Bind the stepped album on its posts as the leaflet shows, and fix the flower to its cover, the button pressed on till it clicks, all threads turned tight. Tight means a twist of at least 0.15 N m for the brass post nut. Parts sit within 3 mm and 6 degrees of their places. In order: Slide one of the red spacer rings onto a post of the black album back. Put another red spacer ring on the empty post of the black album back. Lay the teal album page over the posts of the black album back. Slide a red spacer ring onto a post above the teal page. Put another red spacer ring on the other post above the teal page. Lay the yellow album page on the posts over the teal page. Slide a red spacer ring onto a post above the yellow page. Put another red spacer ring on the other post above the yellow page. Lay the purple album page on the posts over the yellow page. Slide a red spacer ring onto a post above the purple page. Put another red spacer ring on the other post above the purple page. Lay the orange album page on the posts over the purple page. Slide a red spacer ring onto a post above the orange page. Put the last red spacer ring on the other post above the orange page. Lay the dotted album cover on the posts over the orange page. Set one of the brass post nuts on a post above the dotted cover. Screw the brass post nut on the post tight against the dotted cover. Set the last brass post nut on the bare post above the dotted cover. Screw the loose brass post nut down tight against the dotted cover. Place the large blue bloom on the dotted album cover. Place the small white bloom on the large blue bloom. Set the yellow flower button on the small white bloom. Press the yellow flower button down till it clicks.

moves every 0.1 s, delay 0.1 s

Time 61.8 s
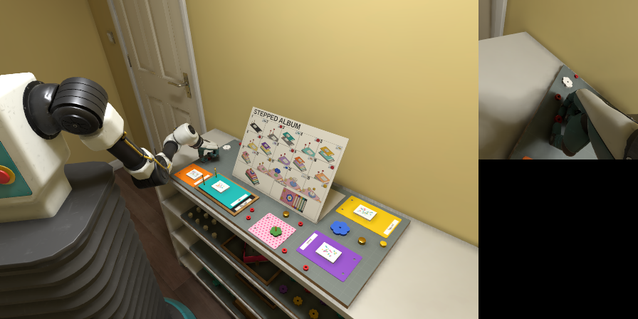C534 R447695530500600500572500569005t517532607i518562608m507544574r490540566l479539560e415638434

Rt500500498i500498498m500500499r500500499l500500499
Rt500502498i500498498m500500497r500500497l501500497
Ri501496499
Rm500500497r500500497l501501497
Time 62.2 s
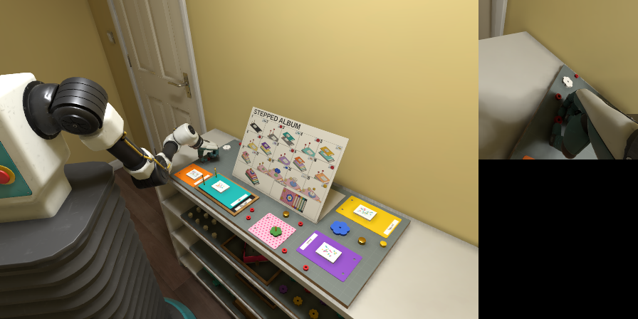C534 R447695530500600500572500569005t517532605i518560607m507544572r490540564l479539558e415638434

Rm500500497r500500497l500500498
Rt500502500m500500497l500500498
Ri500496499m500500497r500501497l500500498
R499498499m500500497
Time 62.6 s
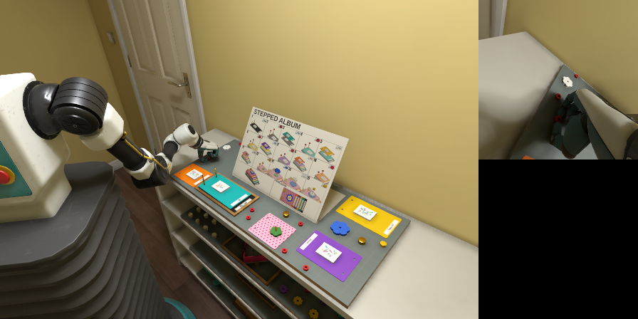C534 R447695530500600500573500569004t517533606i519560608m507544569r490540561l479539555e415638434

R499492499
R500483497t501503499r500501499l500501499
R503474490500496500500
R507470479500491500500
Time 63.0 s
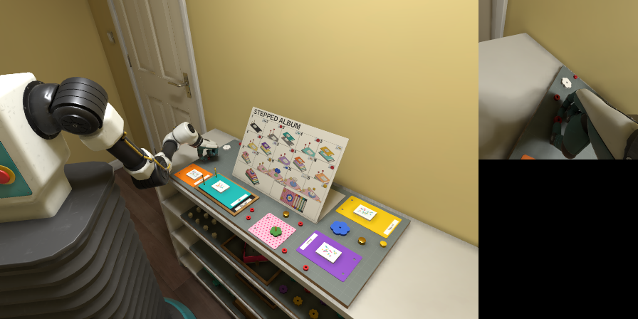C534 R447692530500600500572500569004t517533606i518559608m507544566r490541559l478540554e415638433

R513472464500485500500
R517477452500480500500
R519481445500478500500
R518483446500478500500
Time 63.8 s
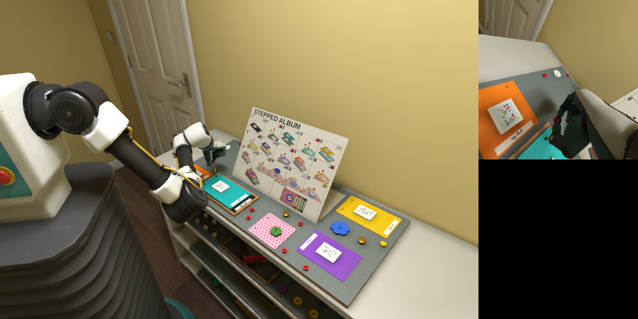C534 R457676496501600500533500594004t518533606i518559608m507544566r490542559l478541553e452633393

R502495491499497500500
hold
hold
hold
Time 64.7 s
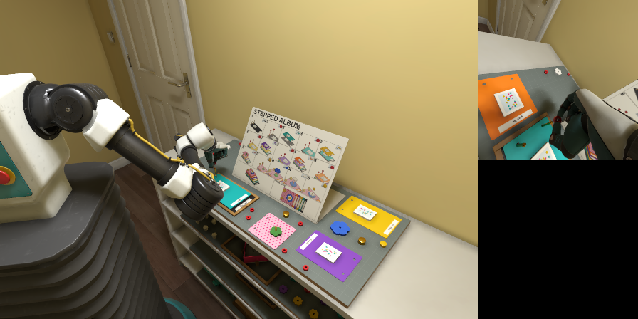C534 R459674491500600500529500596004t518533606i518559608m507544566r490542559l478541553e461625388

hold
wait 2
R499501501
R499503501
R499505501t499503499i501496498
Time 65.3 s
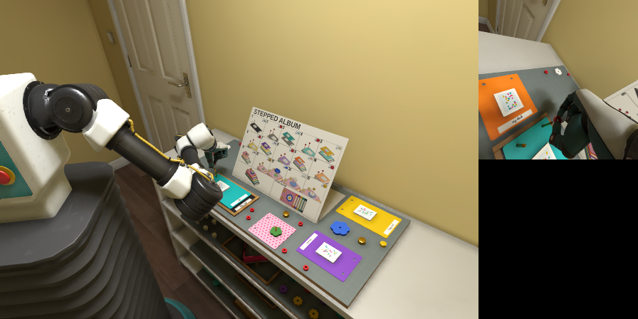C534 R459675492501600500528500596004t518533606i518559608m507544566r490542559l478541553e460626388

R499505500501500500500
R499504500
R499504500
R499505501
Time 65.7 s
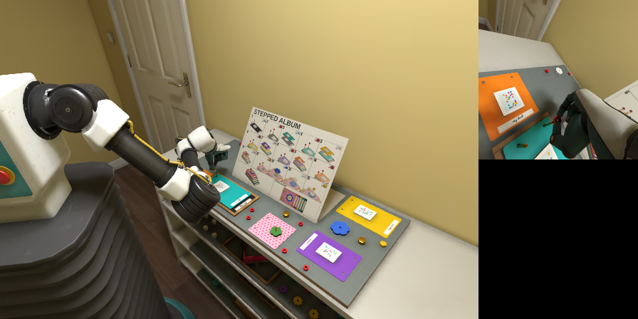C534 R459677492500600500528499596004t517533607i518559608m507544566r490542559l478541553e459627387

R499505501
R499504501
R499504500
R499505500
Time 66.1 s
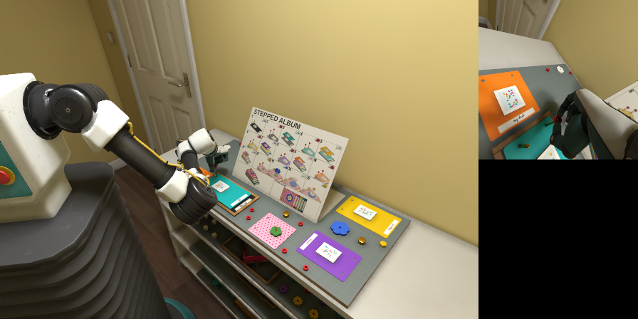C534 R459680492500600500528499596003t517533606i519559608m507544566r490542559l478541553e456629388

R499499500
R499495501
hold
hold
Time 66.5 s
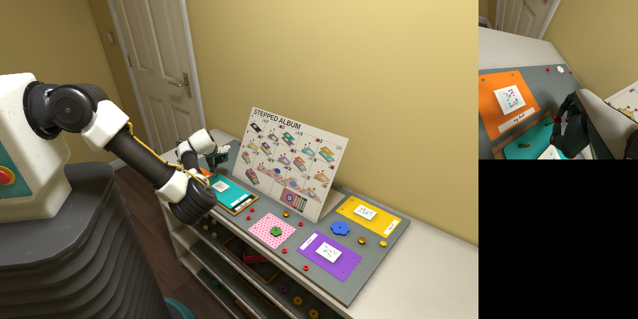C534 R459680492500600500528500596004t517533607i519559608m507544566r490542559l478541553e457629387

hold
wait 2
R499499501
hold
R498499501
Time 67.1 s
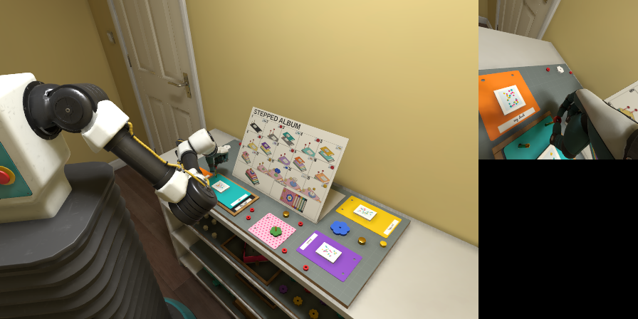C534 R459680492500600500528499596004t517533607i519559608m507544566r490542559l478541553e456629388

R498500500
R499500499
R500500499
hold
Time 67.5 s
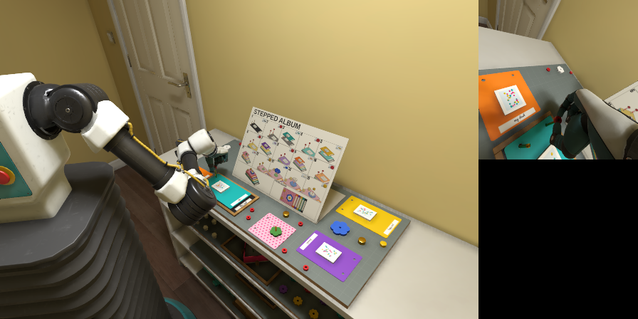C534 R459680492500600500528499596004t517533607i519559608m507544566r490542559l478541553e456629387

R500499501
R500500501
R499500502
hold
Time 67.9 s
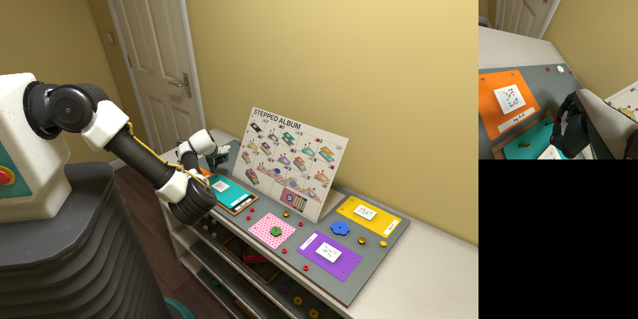C534 R459680492500600500528499596004t517533607i519559608m507544566r490542559l478541553e456629387

R498499501
R498501500
R499503500
R500504500
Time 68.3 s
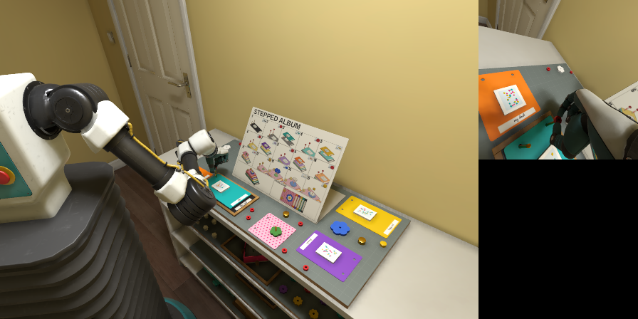C534 R459681492500600500528499596004t517533607i519559608m507544566r490542559l478541553e455630388

R499504500
R499505500
R499505501
R499505500
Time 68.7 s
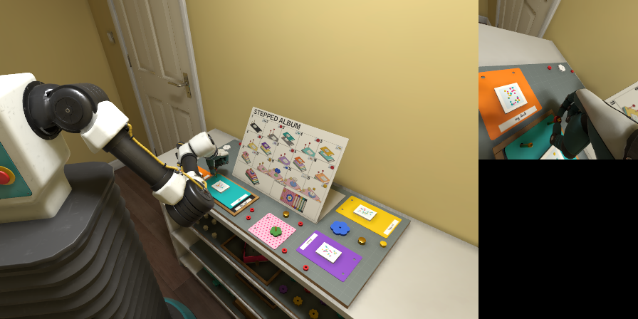C534 R459683492500600500528499596004t517533607i519559608m507544566r490542559l478541553e454631388

R499504500
R499504500
R499504501
R499505501
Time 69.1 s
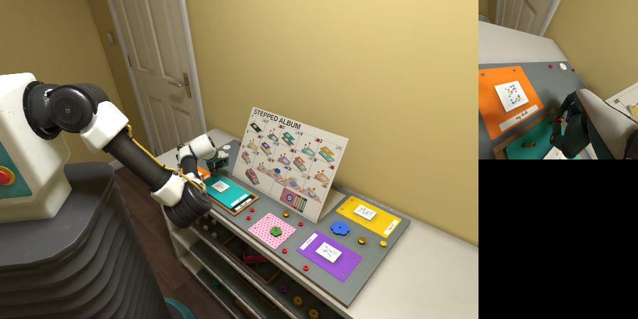C534 R459685492500600500528499596004t517533607i519559608m507544566r490542559l478541553e453632388

R499505500
R499504500
R499504501t501503498
R499504501
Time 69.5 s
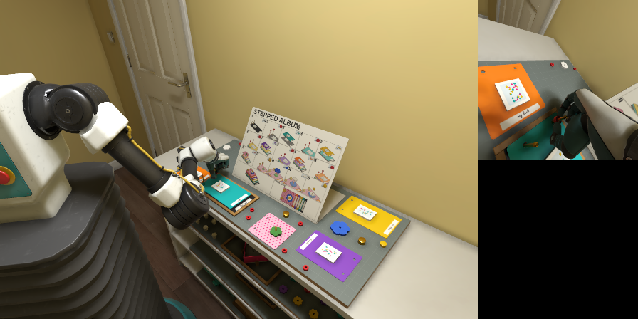C534 R459688492500600500528500596004t517533607i519559608m507544566r490542559l478541553e451633388

R499504500
R499504500
R499505501
R499505501
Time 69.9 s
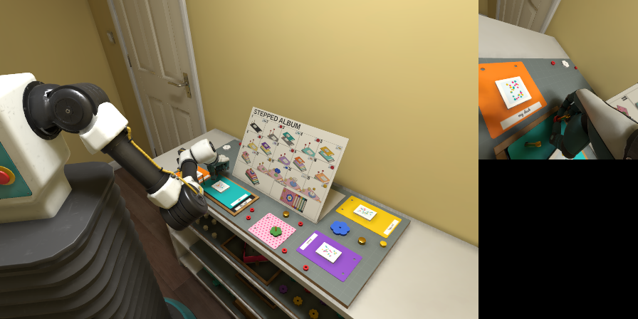C534 R459690492500600500528499596003t518533606i519559608m507544566r490542559l478541553e449634388

R499504501
R499502501
R499499500
hold
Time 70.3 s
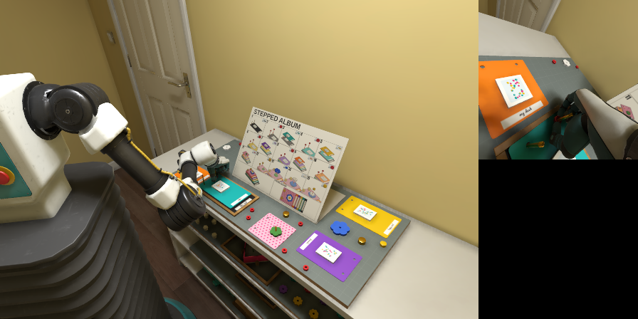C534 R459692492500600501528499596003t518533606i519559607m507544566r490542559l478541553e448635388

hold
hold
hold
hold
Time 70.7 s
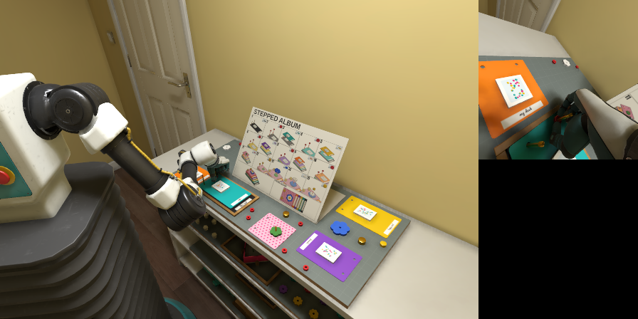C534 R459692492500600501528499596003t518533606i519559607m507544566r490542559l478541553e448635388

R499498501t500502499i500497499
Rt500501500i500499500
Rt500499500i500501500
Rt500497500i500503500
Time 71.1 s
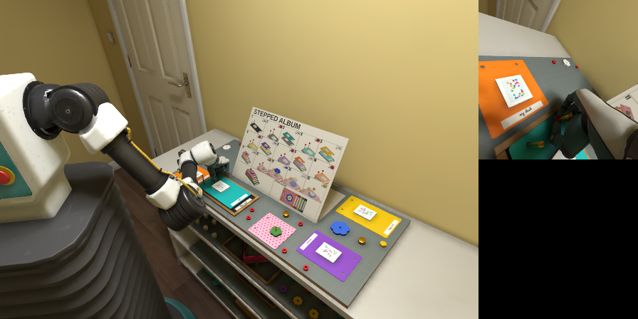C534 R459692492500600500528499596004t518533607i518559608m507544566r490542559l478541553e449635388

Rt500495501i500504499
Rt500496501
Rt500499500i500503500m500500501r500500501l500500501
Rm500500503r500500502l500499502
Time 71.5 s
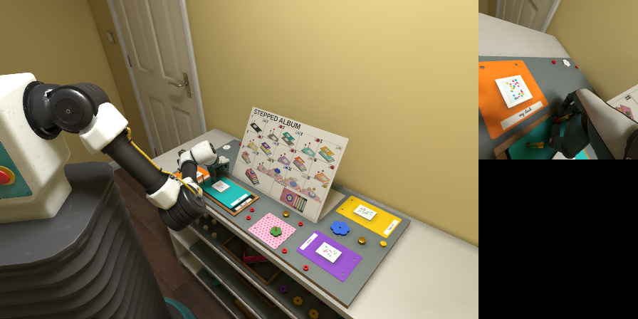C534 R459691492500600500528499596010t518528607i518563607m507544566r490542559l478541553e449635388

Rt500501499l500500502
Ri499501500m500500504r500500502l501499503
R499495500m500500504r500500502l501499503
R499488500t499500500m500500504l501499503
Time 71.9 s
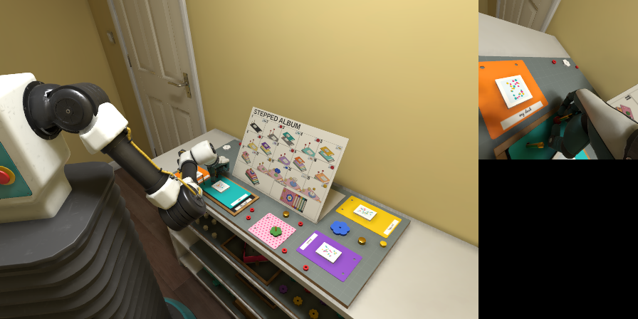C534 R459691492500600500528499596010t518529606i518565607m507544569r490542561l478540555e448635388

R500478500m500500503r500500502l500500502
R499468500r500500502l500500502
R498464504
R497467512r500500502
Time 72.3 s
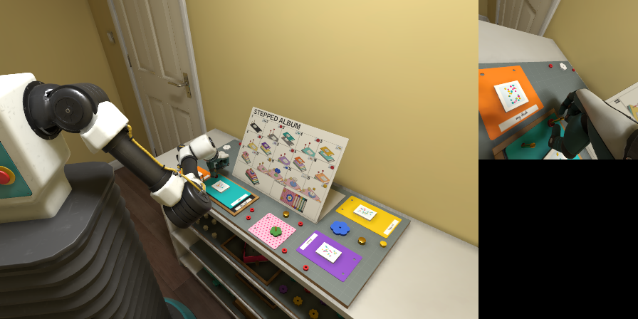C534 R459684492501600501529499596010t517529606i517565607m507544573r490541563l479539559e454631388

R495474526r500499501
R492481543r500499501
R489489557r500499501
R487495565
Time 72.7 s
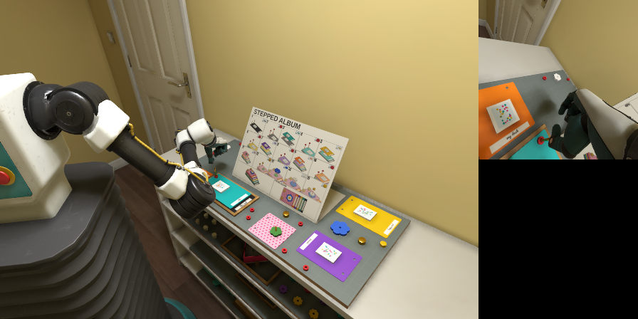C534 R458672505500600501529499596010t517529606i517565608m507544574r490541565l479539559e448635405

R486502566500500500500
R487508563
R489514553
R492519541
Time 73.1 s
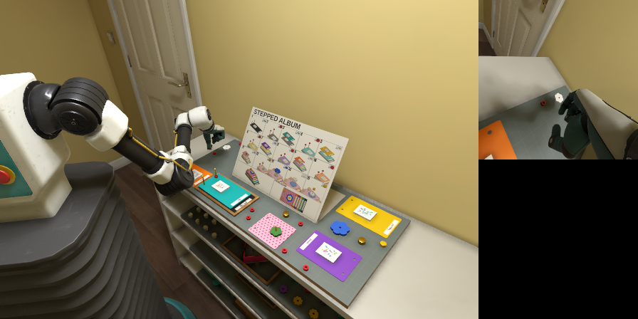C534 R454674529499600500528501596010t517529606i517565608m507544574r490540566l479539559e434636427

R495521527
R498519514
R499514504
hold
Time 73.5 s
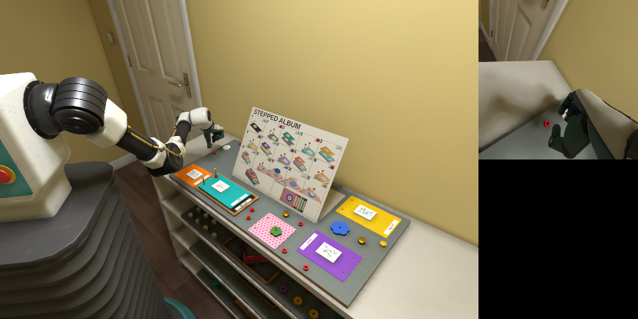C534 R452682542500600500528500596010t517529606i517565608m507544574r490540566l479539559e426631441

R499500499
hold
hold
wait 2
R499498498
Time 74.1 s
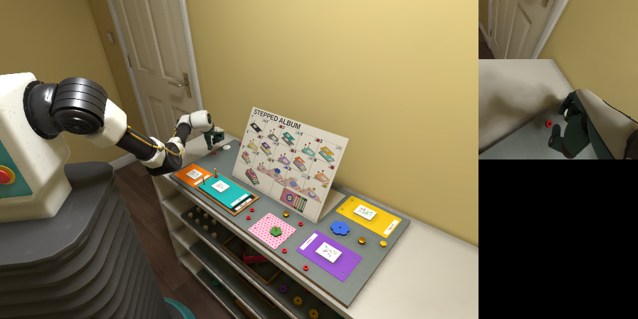C534 R452684542500600500529500596010t517529606i517565608m507544574r490540566l479539559e425631441

hold
hold
hold
R501503499
R501510500
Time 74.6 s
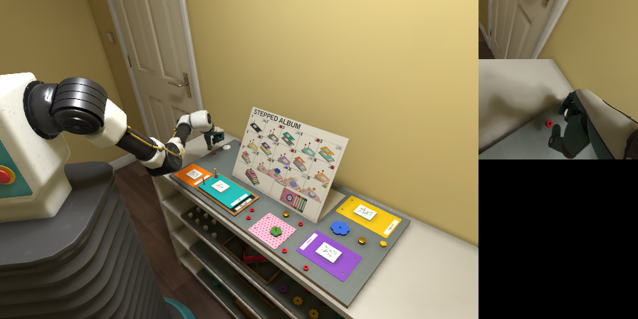C534 R452684542500600500529500596010t517529606i517565608m507544574r490540566l479539559e425631441

R501516500500501500500
R500519500
R500516500
R499512499
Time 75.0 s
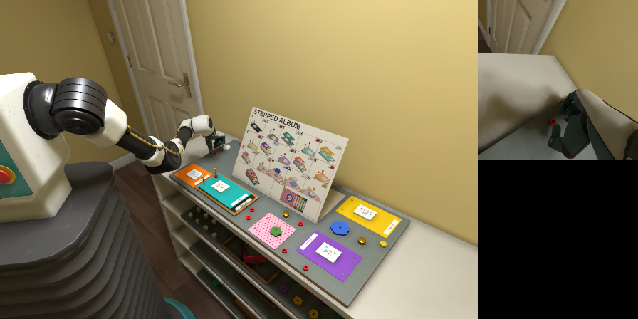C534 R453690542500600500529500596010t517529606i517565608m507544574r490540566l479539559e424630443

R499507499
R499504499
R500501499
hold
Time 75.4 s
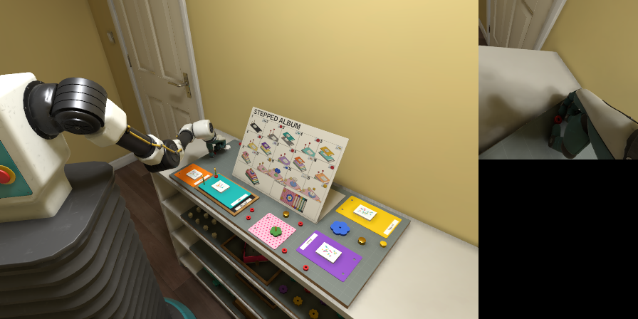C534 R453695543500600500529500596010t517529606i517565607m507544574r490540566l479539559e423629444

hold
Rt500505500i500496501
hold
Ri500495500
Ri500495500
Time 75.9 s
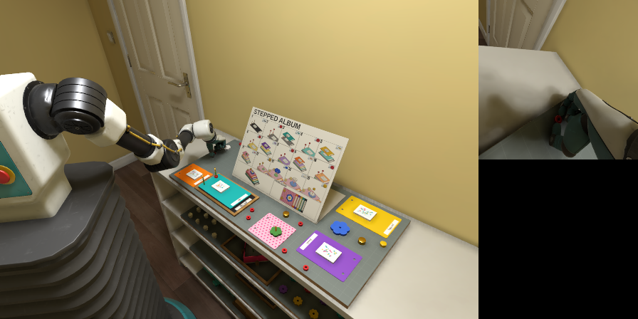C534 R453695543500600500529500596006t517532606i518563608m507544574r490540566l479539559e423629444

Rt500499500i500499500
Rt500499499i500498499r500500499l500500499
Rt501501498i501497498m500500497r500500497l500500497
Rt501503499i501496499l501500497
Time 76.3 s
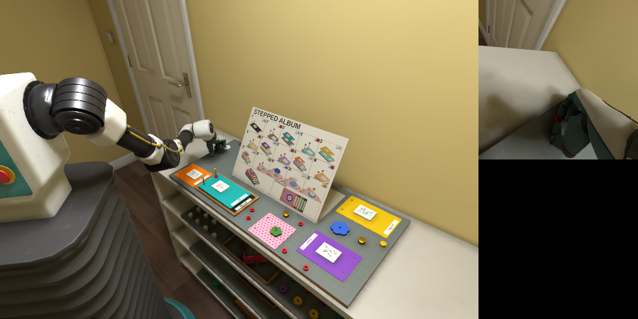C534 R453695543500600500529500596005t517532606i518561608m507544574r490540566l479539559e423629444

Rm500500497r500500497
Rm500500497r500500497l501501498
Rm500500497l500500498
Rt500503499i500497499m500500497r500500497l500500498
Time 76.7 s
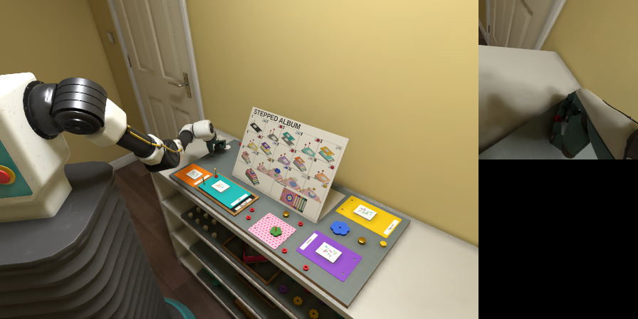C534 R453695543500600500529500596004t518533606i519560607m507544570r490540562l479539556e423629444

Rm500500497r500501498l500501498
R499498499m500501498
R499492499
R499484497r499501499
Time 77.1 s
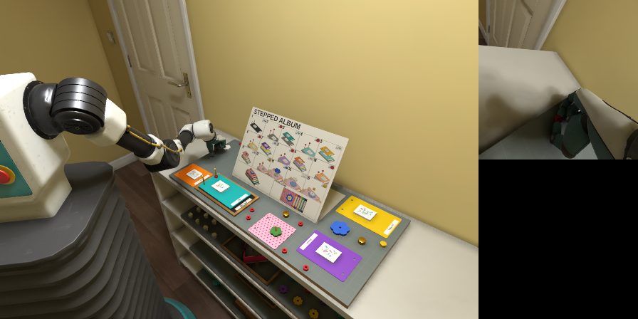C534 R453695543500600500529500596003t518534606i518560607m507544566r491541559l479541553e423630444

R499477491
R498474481
R497476466
R497480453
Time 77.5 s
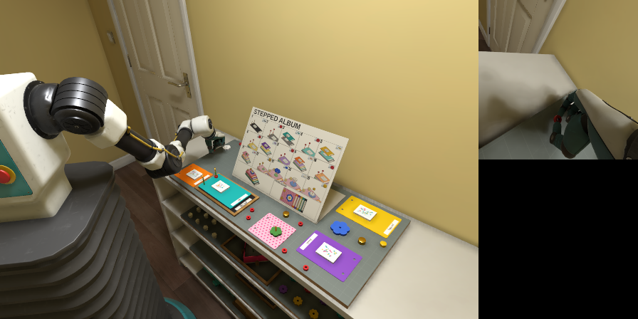C534 R452686537500600500529500596004t518534606i518560608m507545566r490541558l479541553e427635433

R497484443
R496486439
R495488436499499501500
R495489438
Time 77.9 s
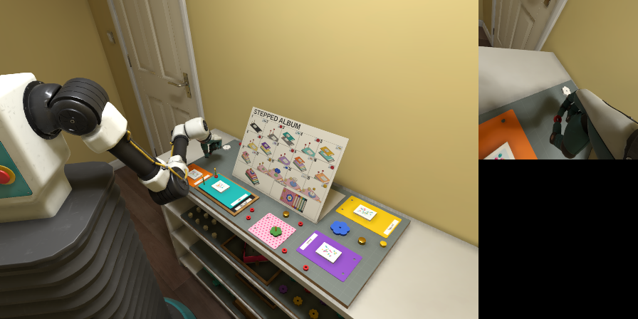C534 R451681517500600501530499596004t518534606i518560608m507545566r490541558l479541553e434640414

R496490441
R497490446
R497491455
R497492464
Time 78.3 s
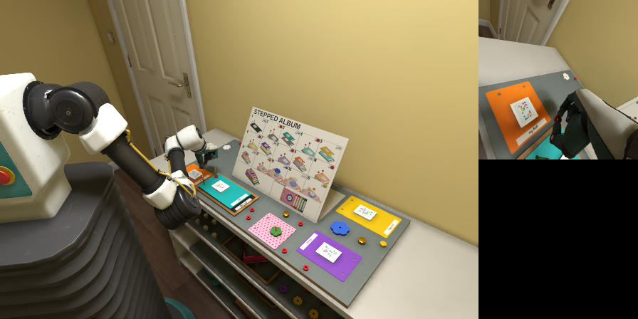C534 R448677493500600500529500596004t518534606i518560608m507545566r490541558l479541553e446636389

R497494474
R498495483
R498497492
hold
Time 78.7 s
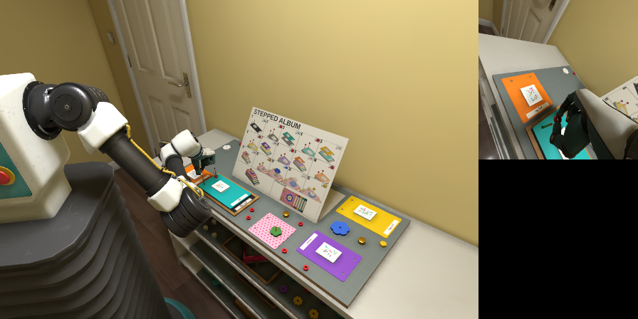C534 R447674481500600500529500596004t518534606i518560607m507545566r490541558l479541553e454629378

hold
hold
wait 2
R499500502
hold
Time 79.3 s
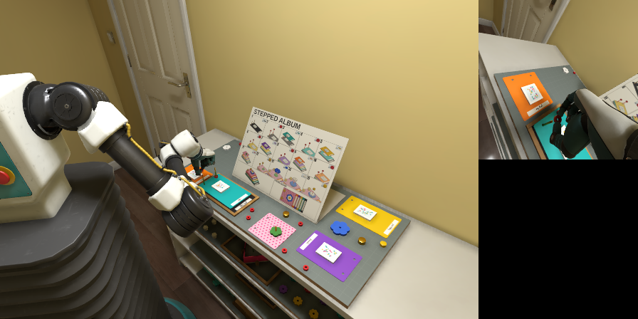C534 R447674480499600500529500596004t518534606i518560608m507545566r490541558l479541553e455628377

hold
hold
R499501501
R499503501
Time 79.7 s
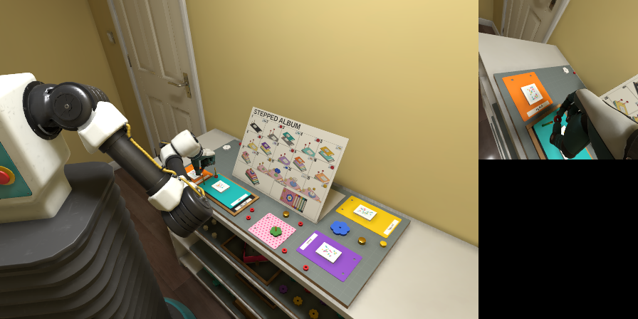C534 R447674480499600500529500596004t518534606i518560608m507545566r490541558l479541553e454628378

R499504501
R499504501500500499500
R499504501
R499505501
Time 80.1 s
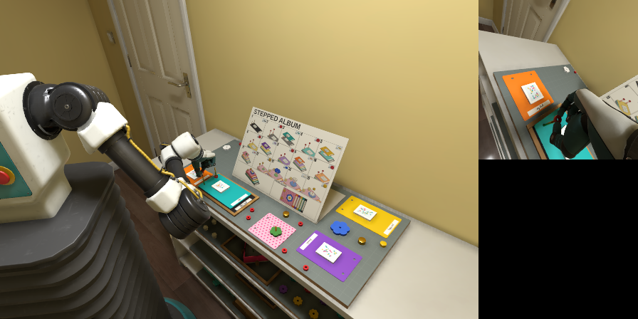C534 R447677480500600500529500596004t518534606i518560608m507545566r490541558l479541553e453630377

R499504501
R499504501
R499505500
R499505500
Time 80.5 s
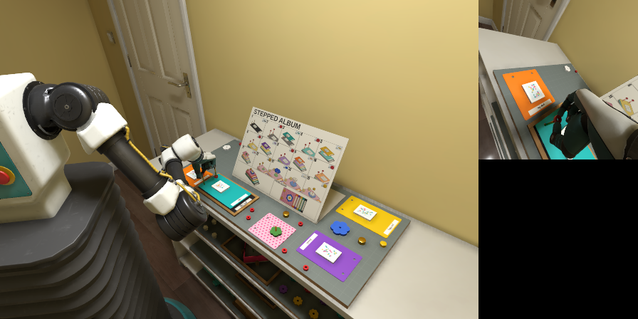C534 R447679481500600500529500596004t518534606i518560608m507545566r490541558l479541553e450631377

R499504500
R499504501
R499505501
R499505501
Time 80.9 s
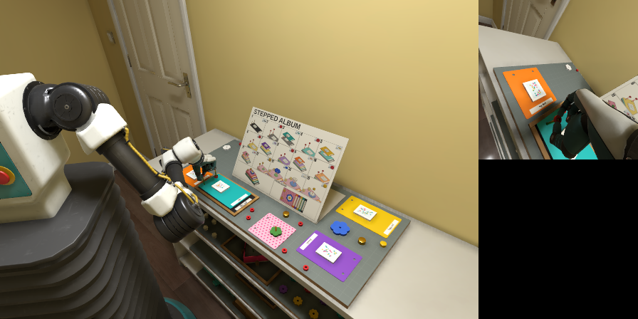C534 R447681481500600500529500596004t518533606i518560607m507545566r490541558l479541553e449632377

R499505501
R499505501
R499505501
R499504501
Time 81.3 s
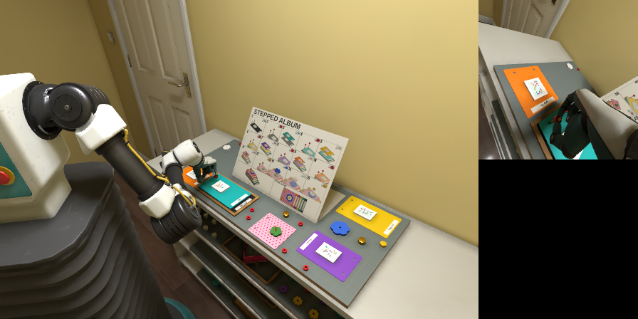C534 R447684481500600500529500596004t518533606i518560607m507545566r490541558l479541553e447634377

R499504501
R499505500
R499505500500499500500
R499505501
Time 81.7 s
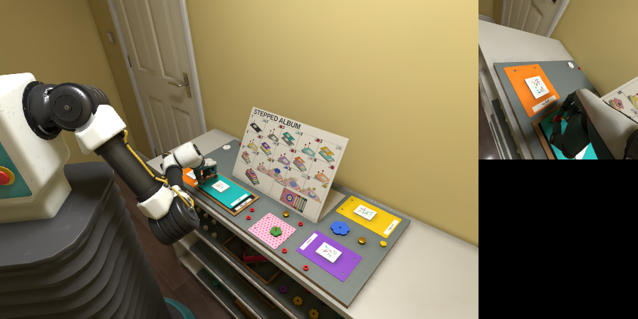C534 R447686480500600500529500596004t518533606i518559607m507545566r490541558l479541553e445634377

R499505501
R499504501
R499504501
R499505501
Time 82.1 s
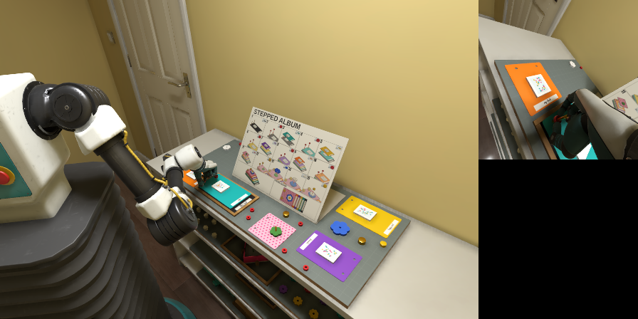C534 R447689481500600500528500596004t518533606i518559607m507545566r490541558l479541553e444635377

R499505500
R499504501
R499504501
R499505501
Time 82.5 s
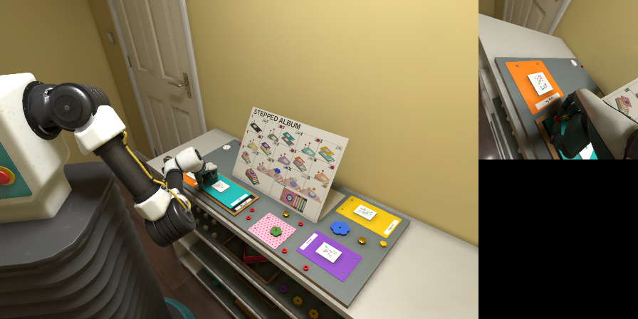C534 R447691481500600500528500596004t518533606i518559607m507545566r490541558l479541553e443636377

hold
R499499501
hold
hold
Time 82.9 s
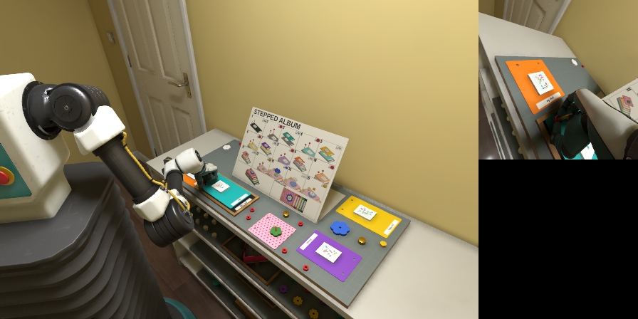C534 R447692481500600500528500596004t518533606i518559607m507545566r490541558l479541553e442636377

hold
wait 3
R499499500t500502499i500499500
R499498500t500499500i500501500
Rt500497500i500502500
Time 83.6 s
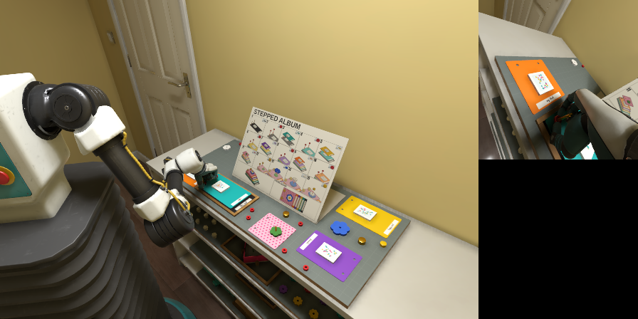C534 R447692481500600500528500596004t517533606i518559607m507545566r490541558l479541553e442636377

Rt500495500i500504499
hold
Rt500499500i499503500m500499502r500500502l500500502
Rm500499505r500499505l500498503
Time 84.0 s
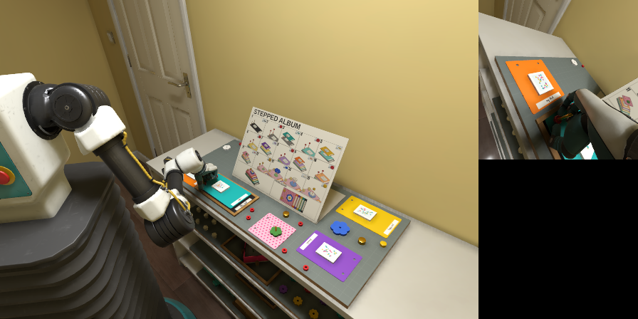C534 R447692481500600500528500596010t517529606i518563607m507545566r490541558l479541553e442636377

R499495501m500500506l501498503
R499488501m500500505r500499504l501499503
R499479500m500500504r500500502
R499470500r500500502l500500502
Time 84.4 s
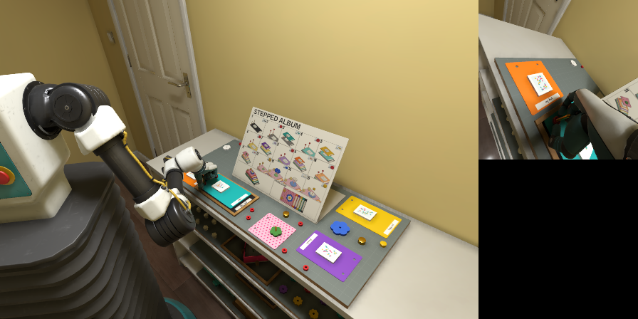C534 R447688481500600500528500596010t518529606i518565607m507544572r490540564l479539557e445635377

R501468502500501500500r500500502
R505472504500502501500l500500502
R512478509501503504500l500500501
R519483515502504506500
